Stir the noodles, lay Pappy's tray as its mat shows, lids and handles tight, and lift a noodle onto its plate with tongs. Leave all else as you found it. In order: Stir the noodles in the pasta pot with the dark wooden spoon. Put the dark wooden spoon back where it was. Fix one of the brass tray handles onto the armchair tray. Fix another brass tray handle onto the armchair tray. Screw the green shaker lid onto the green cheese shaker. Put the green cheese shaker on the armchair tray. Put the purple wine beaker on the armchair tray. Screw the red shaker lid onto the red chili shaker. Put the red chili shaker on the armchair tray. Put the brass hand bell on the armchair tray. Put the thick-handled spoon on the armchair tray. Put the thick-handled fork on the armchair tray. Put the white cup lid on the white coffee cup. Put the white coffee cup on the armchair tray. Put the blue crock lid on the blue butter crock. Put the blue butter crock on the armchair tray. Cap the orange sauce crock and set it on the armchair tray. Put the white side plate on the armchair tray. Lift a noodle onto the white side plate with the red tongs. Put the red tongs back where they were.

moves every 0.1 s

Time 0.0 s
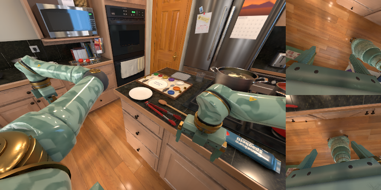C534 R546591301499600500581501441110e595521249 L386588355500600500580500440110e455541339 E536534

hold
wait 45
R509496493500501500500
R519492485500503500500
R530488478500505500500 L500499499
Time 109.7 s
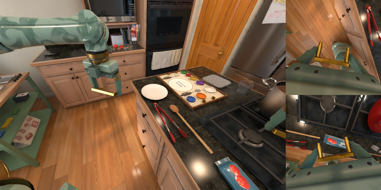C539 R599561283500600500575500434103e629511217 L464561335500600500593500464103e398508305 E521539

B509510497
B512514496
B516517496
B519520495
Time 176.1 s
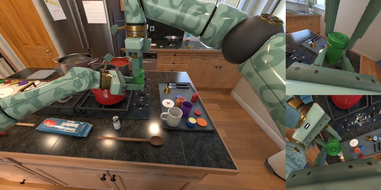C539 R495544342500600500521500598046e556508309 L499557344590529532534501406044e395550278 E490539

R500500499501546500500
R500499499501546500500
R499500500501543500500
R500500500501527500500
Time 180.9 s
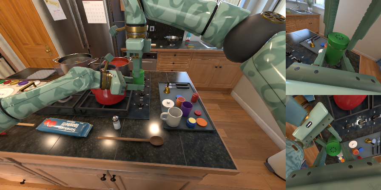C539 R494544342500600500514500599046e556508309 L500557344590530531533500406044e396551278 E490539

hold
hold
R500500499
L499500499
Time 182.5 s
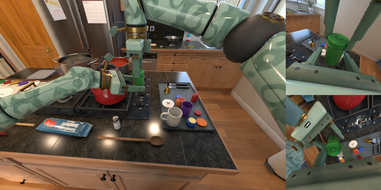C539 R495545343500600500515500599046e556508309 L499557344590530532534500406070e395550278 E490539

hold
hold
hold
hold
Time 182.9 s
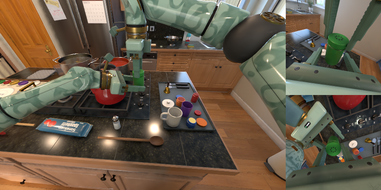C539 R495545343500600500515500599046e556508309 L499557344590530532534500406070e395550278 E490539

hold
hold
hold
hold
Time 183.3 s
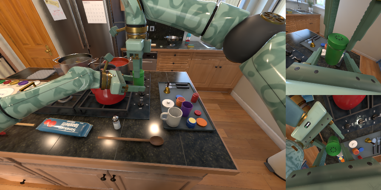C539 R495545343500600500515500599046e556508309 L499557344590530532534500406070e395550278 E490539

hold
hold
hold
hold
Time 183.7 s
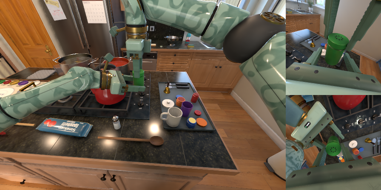C539 R495545343500600500515500599046e556508309 L499557344590530532534500406070e395550278 E490539

hold
hold
hold
hold
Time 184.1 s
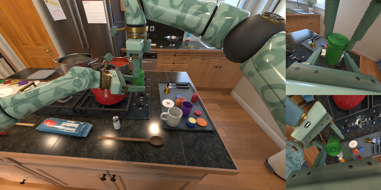C539 R495545343500600500515500599046e556508309 L499557344590530532534500406070e395550278 E490539

hold
L501500499500500500460
L501500499500500500460
L500499499500500500460
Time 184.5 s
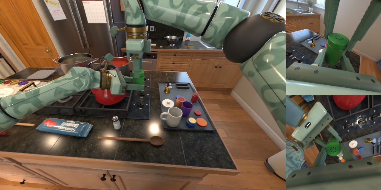C539 R495545343500600500515500599046e556508309 L500557344590530532534500406045e395550278 E490539

L500499499500500500490
R500499499500500500500 L500499499500500500490
L500499499500500500490
hold
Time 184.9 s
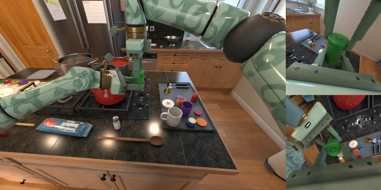C539 R495545342500600500515500599046e556508309 L499557344590530532534500406045e395550278 E490539

hold
hold
hold
R500499500500514500500
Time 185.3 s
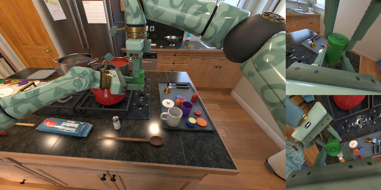C539 R494545342500600500517500599046e556508309 L499557344590530532533500406045e395550278 E490539

R500499500500528500500e499506502
R500499500500535500500
R501500500501534500500
R501499500501525500500
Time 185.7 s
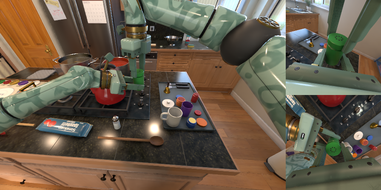C539 R494545342500600500552500585047e556510310 L500557343591530529531499405045e396551278 E490539

hold
hold
hold
L499500501501498500526
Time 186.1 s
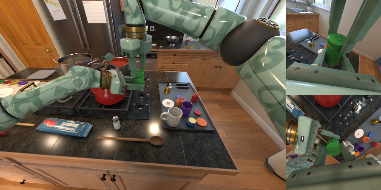C539 R494545342500600500559500580046e556510310 L500557343590530530532500405046e396551279 E490539

hold
hold
hold
hold
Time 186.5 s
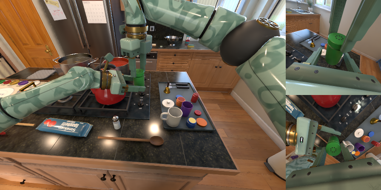C539 R495545343500600500561500579046e556510310 L499557344590530532533500406071e396550278 E490539

L500499499
hold
hold
hold
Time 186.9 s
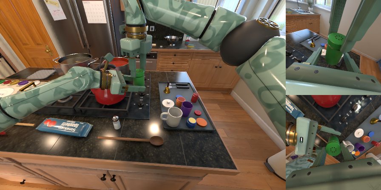C539 R495545343500600500561500579046e556510310 L499557344590530532533500406071e395550278 E490539

R500499499500479500500 L488495495
R500499499500458500500 L474491490
R500499499499448500500 L461487485499499500500
R499498499500447500500 L456487482497497501500
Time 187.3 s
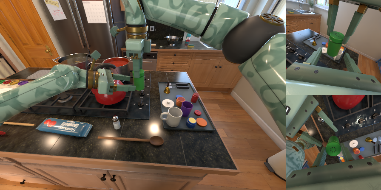C539 R495545343500600499508501600046e556508309 L488553340589530533535499406071e388550273 E490539

R500498499500448500500 L461493484493493503500
R501499499500448500500 L469499486489490506500e477472478
R501499500500448500500 L474503487487488508500
R501499500500447500500 L474504487487487508500
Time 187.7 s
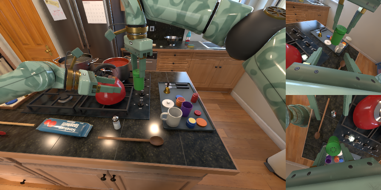C539 R495545343500600500445500584046e556506308 L476553335582541539547491412071e378540263 E490539

R500499499500447500500 L473504487487487507500
R499498499500447500500 L472504487487487508500
R500499499500448500500 L473504486487487508500
R501499499500448500500 L474504486487487508500
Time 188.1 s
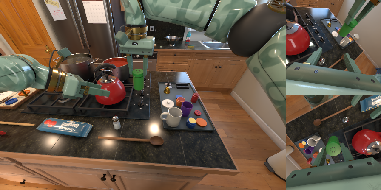C539 R494545343500600500401500513046e556504307 L463556329567559545566481427071e373531255 E490539

R501499499500448500500 L474503486487487508500
R500498500500447500500e499499499 L473503485486487508500
R500499500500447500500e499500500 L473504485486487507500e496483487
R500500500500447500500 L473504485486487507500
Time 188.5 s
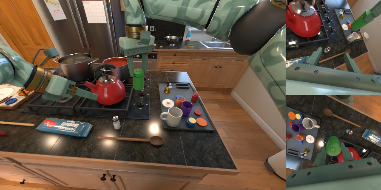C539 R494545343500600500414500449046e556503307 L453557323553573544579476443071e371524249 E490539

R501499499500448500500 L474503485487487508500
R501499499499448500500 L473503484487487508500
R500498499499448500500 L473503484487487508500
R500499500500447500500 L473503483486487508500
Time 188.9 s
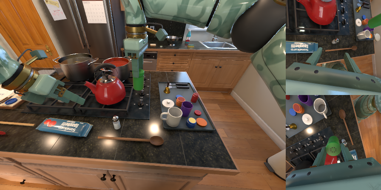C539 R495545343500600500473500404046e556501306 L441558317536585538590477464071e370519245 E490539

R500499499500448500500 L473503484486487508500
R501499499500448500500 L474503484486487508500
R500499499500448500500 L474503483486487508500
R500499500500447500500 L473502483486487508500
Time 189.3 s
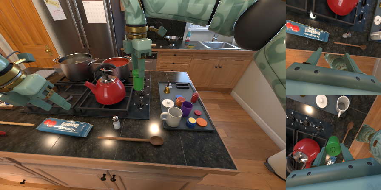C539 R494545342500600500554500416046e556500305 L428560310518595524598484489071e370516243 E490539

R500499500499448500500 L473502483487487508500
R502499499499451500500 L474502483487487507500
R512502496500467500500 L476502483487488507500
R524505492500484500500 L477501484487489507500
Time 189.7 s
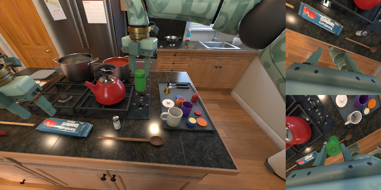C539 R498546342500600500591500460046e558499305 L417561303505600508599494510071e371512241 E490539

R538509489500493500500 L483501488490491506500
R547512486500495500500 L490500492493494504500
R551513485499495500500 L495500496
R552512484499495500500
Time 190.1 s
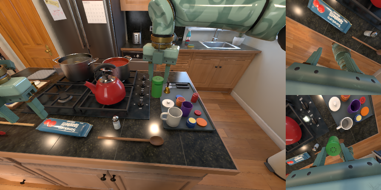C539 R517551336499600500594501467046e578501303 L413561300500600500598500517071e371511240 E490539

R551512484499494499500 L500500499
R551512484499494499500
R551513485499494499500
R551513485500495500500
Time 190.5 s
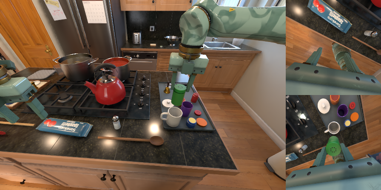C539 R538556330500600500597500476046e599505296 L413561300500600500599500517071e371511240 E490539

R548512486500495500500
R544511487499495499500
R533508490499496499500
R522505493
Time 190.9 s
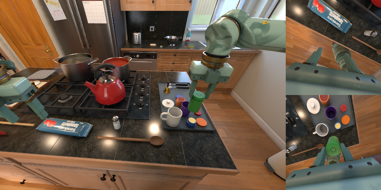C539 R554561326500600500598500482046e613510286 L413561300500600500599500517071e371511241 E490539

R511502496
hold
hold
R500499500
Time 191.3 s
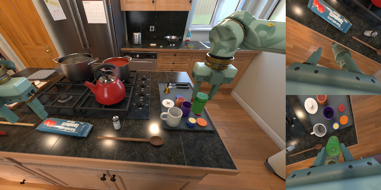C539 R556561325500600500598500482046e615511285 L413561300500600500599500517071e371511241 E490539

hold
hold
hold
R501498500
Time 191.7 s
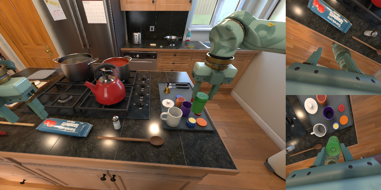C539 R556561325500600500598500482046e615511285 L413561300500600500599500517071e371511241 E490539

hold
hold
hold
hold
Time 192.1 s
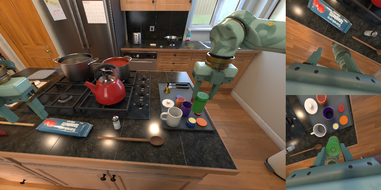C539 R556561325500600500598500482046e615511284 L413561300500600500599500517071e371511241 E490539

B500500498
B500500495
B500501492
B500501490
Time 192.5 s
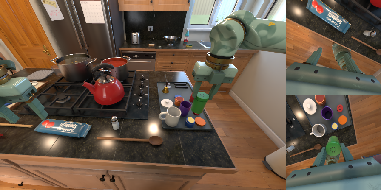C539 R556561325500600500598500482046e615511285 L413561300500600500599500517071e371511240 E490539

B500501488
B500501486
B500501485
B500501484
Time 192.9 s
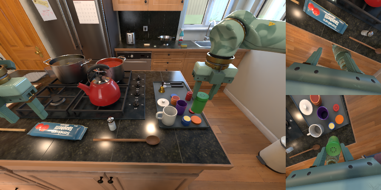C539 R556561325500600500598500482046e615511285 L413561300500600500599500517071e371511240 E490539

B500502483
B500502482
B500501483
B500501484
